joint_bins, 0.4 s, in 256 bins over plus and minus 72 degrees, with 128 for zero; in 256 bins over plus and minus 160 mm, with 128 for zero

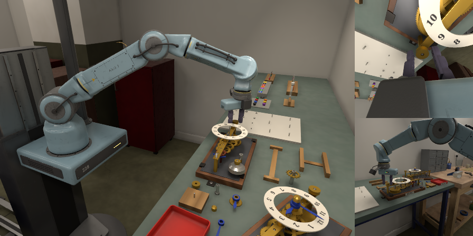R joints -32 55 -13 57 -13 82 44, 658 302 93, 1 -1 -100, -72 -70 0, 34. Torso joints 532. Base. Camera 781 -530 461, -39 83 -41, 91 42 0

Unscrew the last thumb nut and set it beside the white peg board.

121 130 107 130 145 131 203 119 128 128 128 128
